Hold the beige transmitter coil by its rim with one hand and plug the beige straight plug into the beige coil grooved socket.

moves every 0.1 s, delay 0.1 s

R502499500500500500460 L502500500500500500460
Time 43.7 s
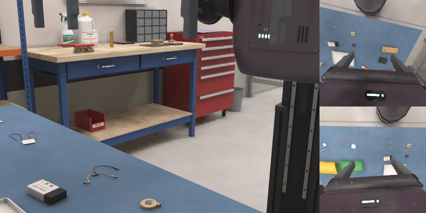C515 R446511443500600500577500437110e485441507 L524511362500600500577500436110e597438388

R503497507499497500460 L502500501500503501460
R504495517498492500460e508496517 L502500503501508502460
R507492533495484500500e517492534 L502499505501516504500
R511490547492476501500e521499554 L502498508501526506460
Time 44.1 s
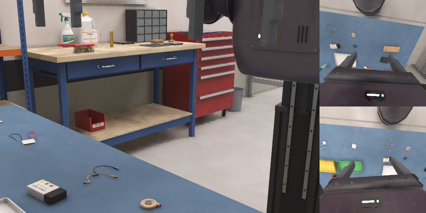C515 R446510448500600497583498444109e487440512 L523511362498600501571502430088e598438388

R513493551489470502460e517514562 L503498510501532507470
R513500545488466503463e515524559 L502499510500536508500
R512506536487463505500e523519549 L500500509499538510500e519504488
R512514526486460508500e529516543 L500501508498541511500e521505486
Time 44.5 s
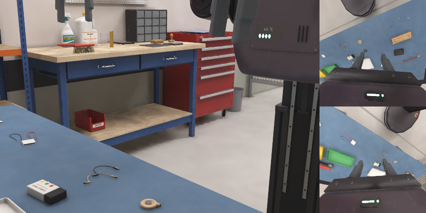C515 R451508469502598480599495490052e495445539 L524510367488599505526508404051e607437385

R514520517485459510500e524523539 L502501508497543512500
R514525506484459513500e515530533 L502499510495544513500e522505489
R512529496483460515500e510529525 L502500512493544514500e521508488
R511532486483460517500e504524516 L501504512491543515500
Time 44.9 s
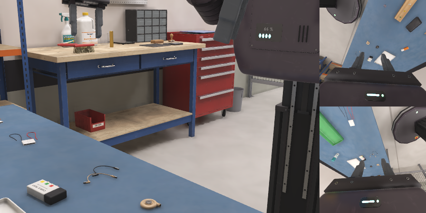C515 R456518474506591458585517549051e506456558 L523511371475596511460500408051e617439380

R512534477484461519500e498519509 L501510511490543515500e520512487
R512535470485463521500 L501516511489542516500e517516484
R512534464485464523500 L501522510488541517500e516516486
R512533460485465524500 L502526511486541517500e515520484
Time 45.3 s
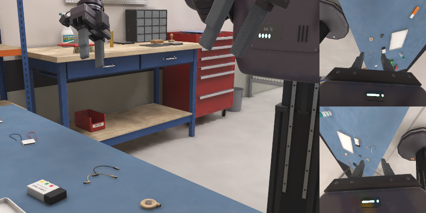C515 R461534463511580442535552578051e505465563 L523516376461591516416472454051e627444375

R512533458487466525500 L502528512484540518500e513524483
R512531455488468526500 L501528512483539519500e512525483
R512529452489468527500 L501528511482539519500e511528483
R513526452492468528500 L502528511480537520500e510530485
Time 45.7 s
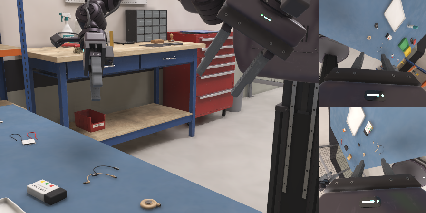C515 R466548443516572432471569567051e492473557 L523529381449583522418445519051e634453368

R514524452494468529500 L502529511479536521500e511531486
R515521452496468529500 L502528512477535521500e509532487
R517519454498468529500e472568453 L501528512476534521500e507531489
R519518456501467529500e477555442 L501528511475533522500e506530491
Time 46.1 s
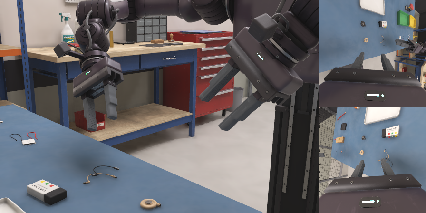C515 R473559422518573434419549532051e475498544 L523542386438574526463443573051e638467362

R520516458504465529500 L502528511474532523500e507532492
R523516461508464528500 L502527511474530523500e505531494
R525517464512462527500 L502526510475527521500e505530495
R527517469516461524500e494496411 L502520508479521517500e502523497
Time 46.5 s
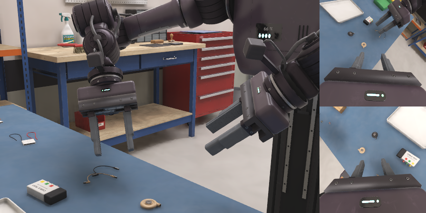C515 R482567403516585450402508482051e467517515 L522555391429563531519475595051e642481358

R529518473519461522500e499473411 L501514506484515513500e499513498
R527519479521464519500e508459413 L501508504491509508500e499506498
R523518485521468515500e520455419 L502503503496504504500e498502500
R517513491517477510500e523463440
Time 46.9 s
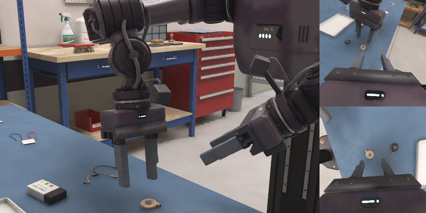C515 R494576392506599485429494430051e468508477 L523561393425558533539499592051e642487357

R510508497511487505500e520479460
R505504501506494502500e512491481
R501501502
hold
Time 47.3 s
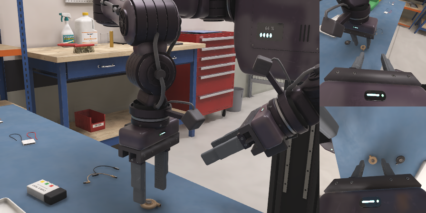C515 R498579390500600501443500418051e476497458 L523561393425557533540500592051e642487357

hold
L500500501
hold
hold
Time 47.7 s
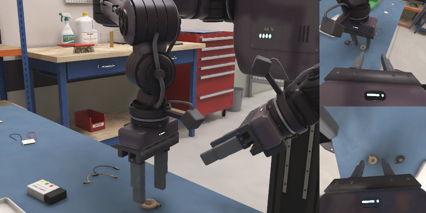C515 R498579390500600500443500418051e476497458 L523561393425557533540500592051e642487357

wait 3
R500499503 L501499503
hold
hold
L500499501
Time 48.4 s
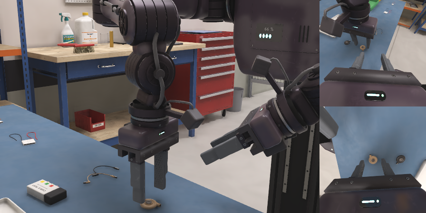C515 R498579391500600500443500418051e476497459 L523561394425557532540500592051e642487357

R501499501
R501499501500500500492
R500501502
R500505502499501500500e500497498
R500509502499502500500e500497497
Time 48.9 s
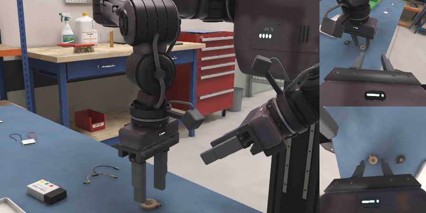C515 R498580391500600500443500418042e476497459 L523561393425557532540500592051e642487357

R499510502500503500500e502499498
R499508502e502499498
R499506501500501500460e502499497
R500503501499501500460e501501500
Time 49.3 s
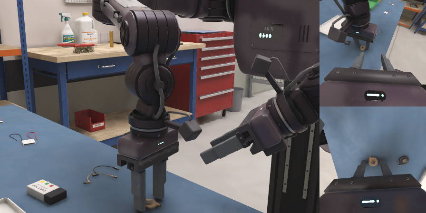C515 R497584391500600500440500420036e476496458 L523561393425557532540500592051e642487357

R501499502499500500471e499500498
R500500502500500500500
hold
R500498502500503500500
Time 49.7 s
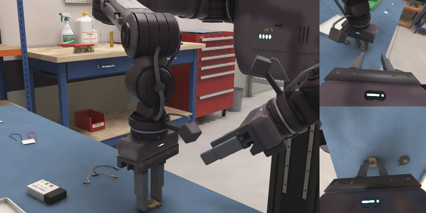C515 R497585391500600500440500420029e476496458 L523561394425557533540500592051e642488357

R500497503500507500500e500495499
R498497506500516500500e499488501
R497498508500526500500e498483503
R496499511500536500500e499481503
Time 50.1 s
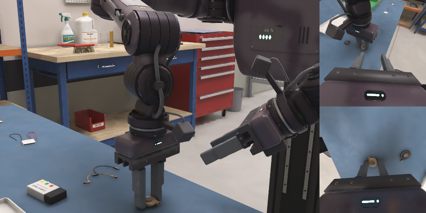C515 R497584392500600500426500433029e475493459 L523561393425557533540500592051e642488358

R495499514500543500500e497483507
R494499515499547500500e494494511
R494499515499548500500e493501512
R494499514500547500500e495499509
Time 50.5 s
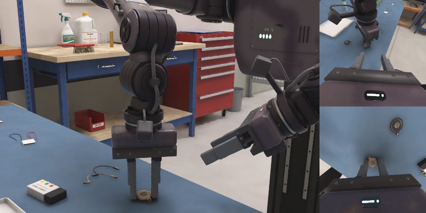C515 R494584398500600500400500494029e473487463 L523561393425557533540500592051e642487357

R495500514500547500500e495503509
R495499514500547500500e495500510
R495499514500547500500e496499509
R495499514500547500500e494504512
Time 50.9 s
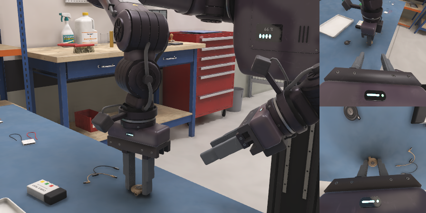C515 R491584404500600500421500562029e470487468 L523561393425557533540500592051e642487357

R495500514500548500500e495501511
R494500514500548500500e496498510
R494499514500547500500e495503512
R495499514500546500500e496501511
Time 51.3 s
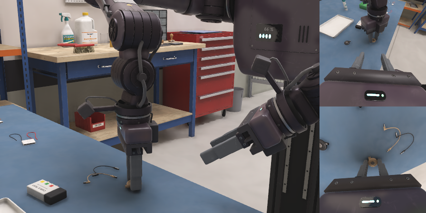C515 R489584409500600500483500599029e468487474 L523561394425557533540500592051e642487357

R496500514500544500500e497497510
R496500511500538500500e497500509
R497501509500529500500
R499501506500518500500
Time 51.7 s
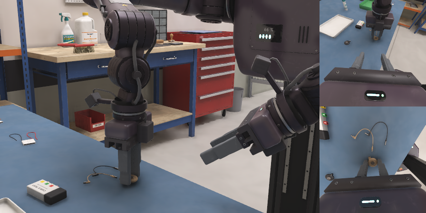C515 R487584414500600500544500590029e466487479 L523561394425557532540500592051e642487357

R499501503500509500500
hold
R501500501500501500515
R501499501500500500500
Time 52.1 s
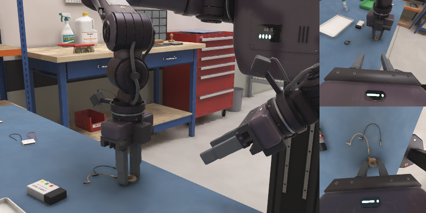C515 R486585415500600500555500584029e465488481 L523561394425557532540500592051e642487357

hold
hold
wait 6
R501500500
hold
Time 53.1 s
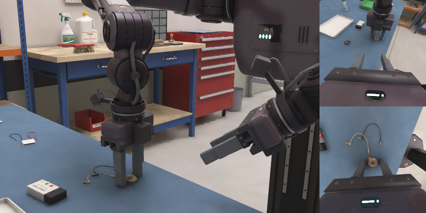C515 R486584415500600500555500584044e465488481 L523561394425557532540500592051e642487357

hold
hold
R500495501 L496501504
R500490501 L489503508
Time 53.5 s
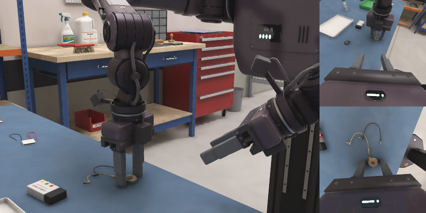C515 R486584415500600500555500584044e465488480 L523561394425557532540500592051e642487357

R500485501e501489500 L479507514
R498483502500500500486e502481501 L469512520
R494486504 L462518525
R489492506 L458521528
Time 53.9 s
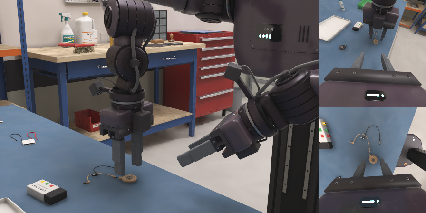C515 R485578415500600500555500584044e466483481 L511566400425557533540500592051e630489355

R484499508 L457521528
R481504510 L459519527
R484507509 L468515522e458514512
R488507507 L478511515
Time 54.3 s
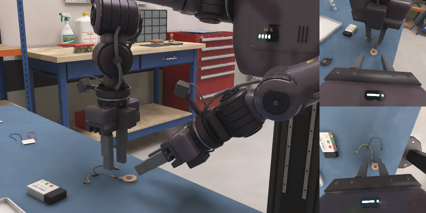C515 R478579419500600500555500584030e465482486 L492575412425557533540500592051e606498357

R494504504 L489506507
L497502503
R501499500
hold
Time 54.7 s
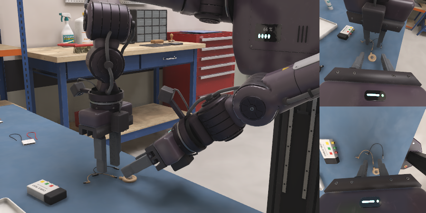C515 R475580420500600500555500584030e464483488 L487577415425557533540500592051e598500360

hold
hold
L501499500
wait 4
R502499500 L502499499
hold
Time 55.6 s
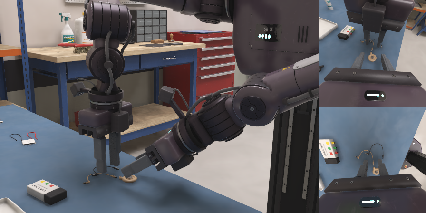C515 R475580420500600500555500584030e464483488 L487577415425557532540500592051e598500360

hold
hold
R502501500500501500485 L501500500500500500491
R503503500 L500501500
R504505499500501500500 L499504501
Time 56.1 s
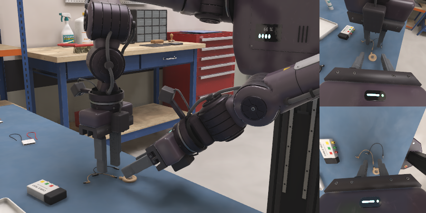C515 R475581420500600500555500583030e464484488 L488577414425557532540500592051e598500360

R504507499500502500500 L499505502
R503507499 L498506503
R502506500 L498506503
R501504501 L498505502
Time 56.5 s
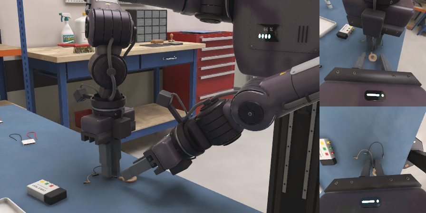C515 R476584419500600500557500582015e464485486 L486580415425557533540500592042e596502361

R501502501 L499504501
R501501500
L501501500500499500500
hold
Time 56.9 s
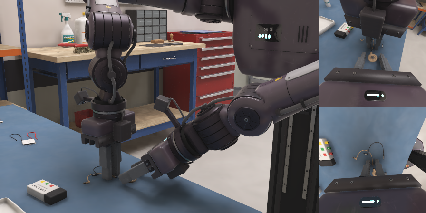C515 R476585419500600500557500582015e464486486 L485582416425557533540500592042e595503361

hold
hold
R501500501 L501500500
R501499501500501500500 L501501501
hold
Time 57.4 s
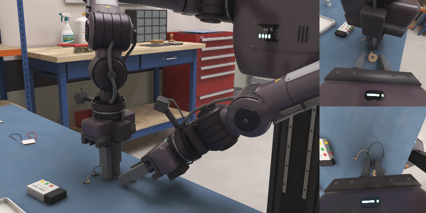C515 R476585419500600500557500582015e464486486 L485582416425558532539500592042e595504361

hold
R501499500500500500485 L501499500500499500460
hold
R501499500
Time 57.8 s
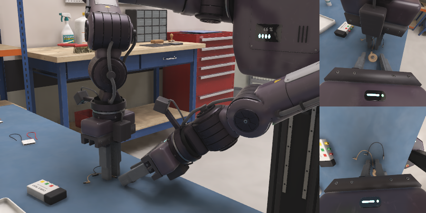C515 R476585419500600500558500582015e464486486 L485583416424558531538500592041e595504361

hold
hold
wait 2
R501498501500499500500
R501498500500497500500
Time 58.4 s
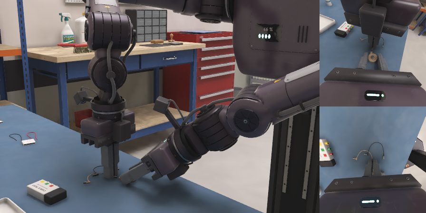C515 R476585419500600500558500582003e464486486 L485583416424558531538500592029e595504361

R501498500500497500500
R501499500500497500500
hold
hold
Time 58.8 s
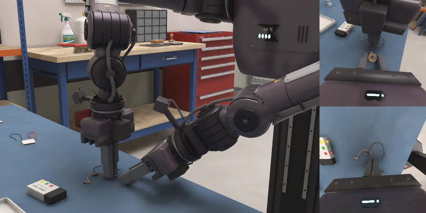C515 R476584419501600500554500584003e464486486 L485583416424558531538500592029e595504361

hold
hold
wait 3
R502499501
R502499501500501501500
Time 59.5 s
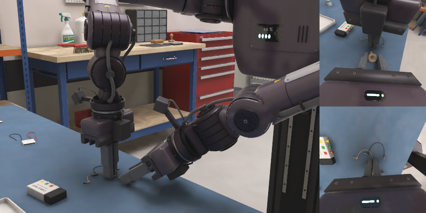C515 R476584419501600500554500584003e464486486 L485583416424558531538500593029e595504361

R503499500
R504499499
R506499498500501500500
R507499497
